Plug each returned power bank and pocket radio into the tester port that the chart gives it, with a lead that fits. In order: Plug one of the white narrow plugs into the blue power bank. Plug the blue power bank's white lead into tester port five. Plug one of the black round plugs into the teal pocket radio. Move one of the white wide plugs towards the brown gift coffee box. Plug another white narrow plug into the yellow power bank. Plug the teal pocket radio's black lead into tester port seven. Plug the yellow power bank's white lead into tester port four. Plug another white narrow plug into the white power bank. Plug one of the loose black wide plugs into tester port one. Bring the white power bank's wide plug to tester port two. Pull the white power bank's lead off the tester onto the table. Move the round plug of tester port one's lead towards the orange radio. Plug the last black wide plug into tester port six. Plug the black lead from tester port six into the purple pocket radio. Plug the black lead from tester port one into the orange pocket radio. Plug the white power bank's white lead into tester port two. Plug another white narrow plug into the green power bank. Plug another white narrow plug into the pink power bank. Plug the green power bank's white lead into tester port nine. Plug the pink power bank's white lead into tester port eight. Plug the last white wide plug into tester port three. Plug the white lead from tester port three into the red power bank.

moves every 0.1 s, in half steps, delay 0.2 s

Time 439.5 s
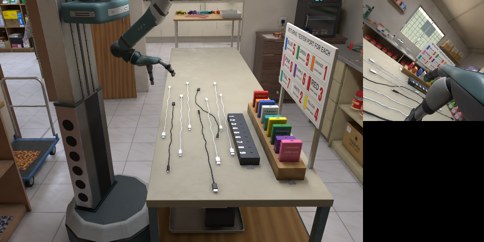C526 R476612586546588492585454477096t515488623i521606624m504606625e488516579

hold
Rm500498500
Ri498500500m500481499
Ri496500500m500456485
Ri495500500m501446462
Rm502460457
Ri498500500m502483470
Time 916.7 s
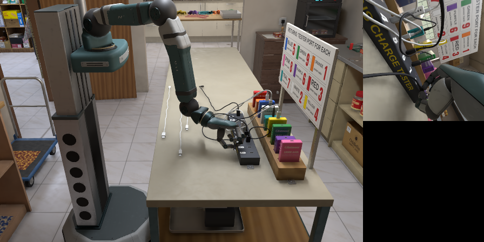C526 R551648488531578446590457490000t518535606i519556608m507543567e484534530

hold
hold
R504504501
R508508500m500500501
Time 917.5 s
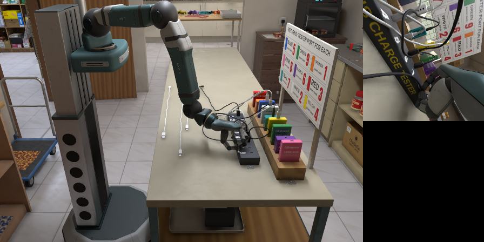C526 R553650488532578446590457491000t517535606i519556608m507543568e485536530

Ri500499500m500500501
hold
Rm500500501
hold
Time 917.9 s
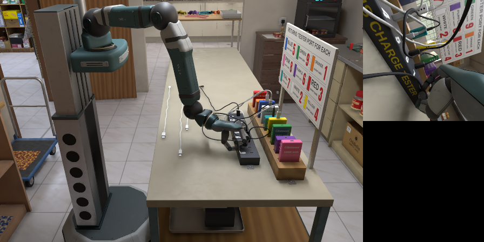C526 R554650488532578446590457491000t517534606i519556607m507543570e485537530

Rt500502499i500498500
Rt501504498i501496499
R498504499t501507497i501494498m500500497
R494492500
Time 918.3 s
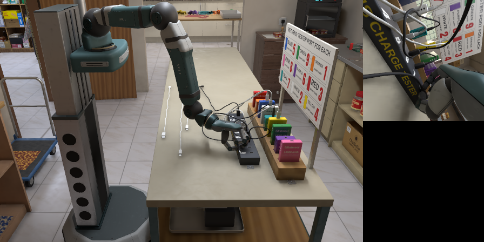C526 R554650488532578446590457491000t517534606i519556607m507543570e485537531

R489478499m500500497
R487464497t501505498m500500497
R485460498500502500500t501503499i501497499m500500497
R488456495m500501498
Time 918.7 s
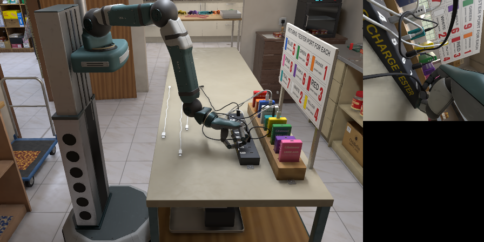C526 R552646488532578446590457491000t517535606i519555608m507543566e484532531

R489452490500502500500m500501500
R489454490500502500500i500497498
R489462490500502500500m500500501
R492480494
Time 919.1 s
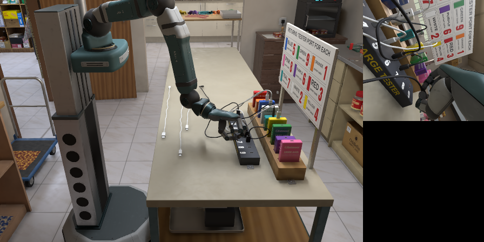C526 R549636487531578446590457490000t517535606i519555608m507544565e482522531

R497494497
hold
hold
R507474496516508490500
R515446494534516481500t501505498i501496498m500500499
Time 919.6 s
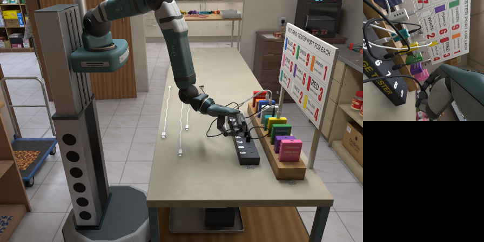C526 R548634486531578445590457489000t517535606i519556608m507544565e480520531

R518436491540520478500m500501498
R518436491539520476500i501495498
R520442491539520476500
R524446490540520478500m500500499
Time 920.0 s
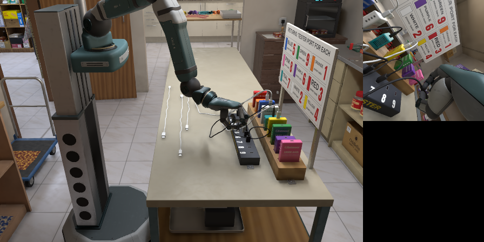C526 R552623485536584460581450468000t517535606i519556608m507545564e477511532

R530452486540520478500t501505497
R533460485539520476500
R539470484539520476500t501506497i501495497
R547476482539520476500
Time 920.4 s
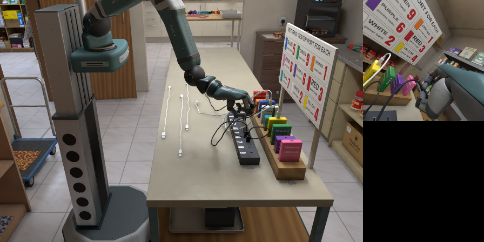C526 R558612484547586480565451442000t517535606i519555608m507545563e474506533

R553484481539520476500
R554492478539520476500t501507497i501494497
R558498477539520476500t501508496i501493496
R562504476539520476500t501509496i501492496
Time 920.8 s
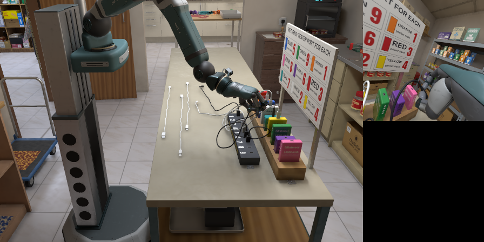C526 R569607480560580497547462420000t517535606i519555608m507545563e476510532

R562510476539520476500t501510495i501491495
R562514474537520476500t502511494i502490494
R556524476536518479500
R550536477533516482500t502510495
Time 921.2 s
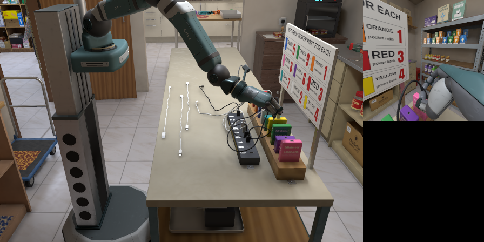C526 R583608476574567510529482406000t517536606i519555608m507545563e481521531

R541542482525514484500
R532540486519510487500
R516524490511506493500
hold
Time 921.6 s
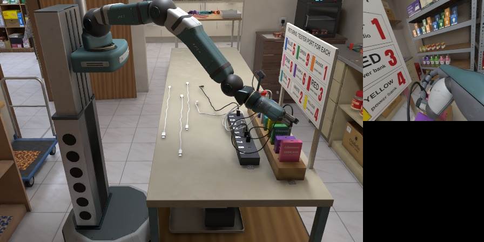C526 R594615472583554515517501401000t517536605i521555608m507545563e485538530

Rt502508496i499492495
Rt502505498i498495497
R500502500t502504499
Ri501496498
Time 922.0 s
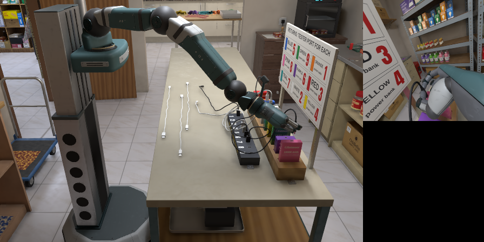C526 R595617471584552515515503401000t517536605i520555608m507545563e485540529

hold
hold
hold
R495510514500498498500
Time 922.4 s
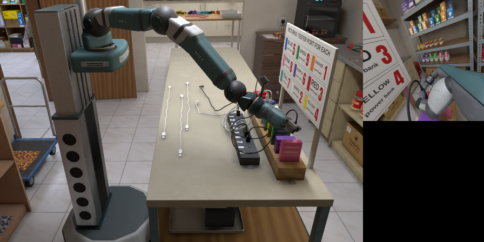C526 R595617471584552515515503401000t518535606i519555608m507545563e485540529

R492522525498498499500
R491526529498496499500
R491526529
R494522524500498498500
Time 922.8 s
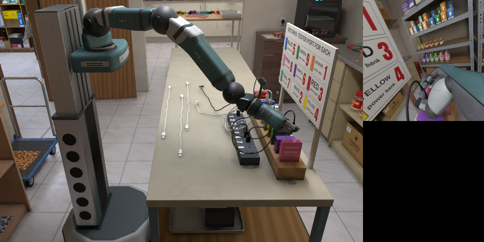C526 R594620475585551515517502401000t518535606i519555608m507545563e485540530

R496516517500498500500
R498512509
R500508502
R500506500
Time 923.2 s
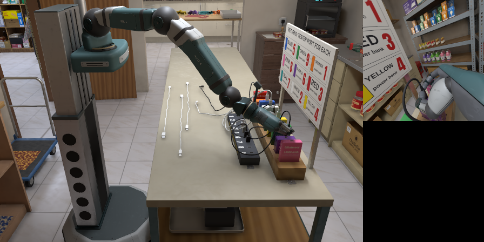C526 R593624479584551517518502402000t518535606i519555608m507545563e486540531

R500504502
hold
R500502500
hold
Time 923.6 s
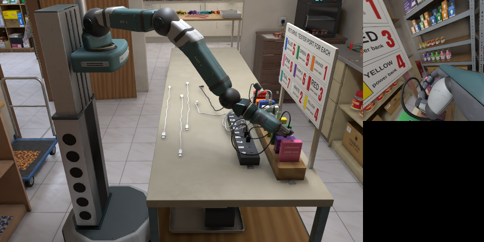C526 R593626480584551517518502402000t518535606i519555608m507545563e486541531

hold
R500502500t501506497i500495497
R500504500
R500506500
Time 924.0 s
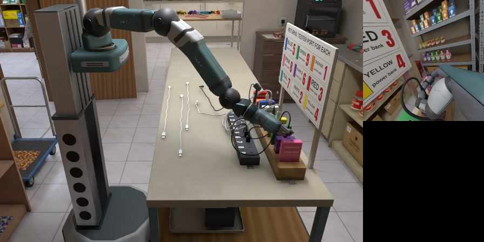C526 R593626479584551517518502402000t518535606i519555608m507545563e486541531

R500508500t501507497i501493497
Rt501509496i502492496
Rt501510495i502491495
Rt501511494i502490494
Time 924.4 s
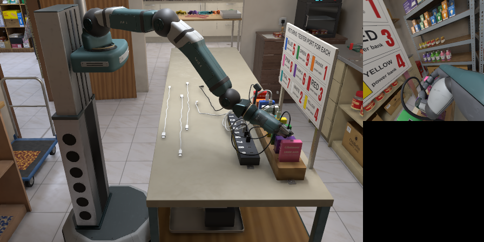C526 R593626479585551517518502402000t519536606i519555608m507545563e486542531

Rt501512494i501489493
R500504500500500498500t501513493i501487492
R498506500497500497500
R498508500496500493500
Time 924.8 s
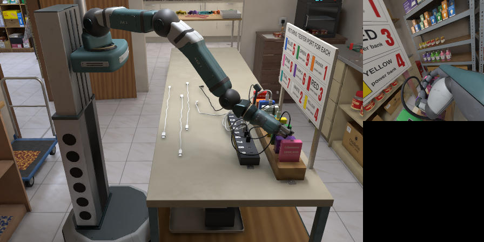C526 R593626479585551517518502402000t519537605i521555607m507545563e486542531

R497512503494500491500
R497516503492498492500
hold
hold
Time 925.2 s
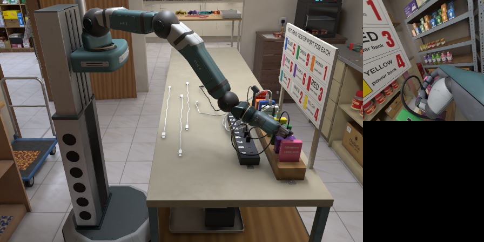C526 R593627479587547515519496402000t519537605i520555607m507545563e486545531

R500512502500500500500
hold
Rt501514493i502486491
R500514500501500504500t501515492i502485490
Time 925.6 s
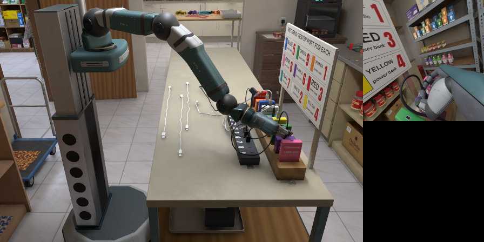C526 R593627480588546514519494402000t519537605i520555607m507545563e486545531

R502516501500498506500
R500518502498498507500
R500522502498498507500
R499520502497498505500
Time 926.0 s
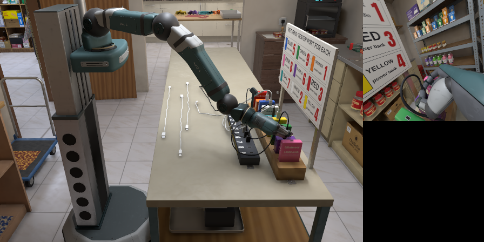C526 R593627479587548514520494402000t519537605i519555607m507545563e486545531

hold
R500512502
hold
Rt500511495i502488493
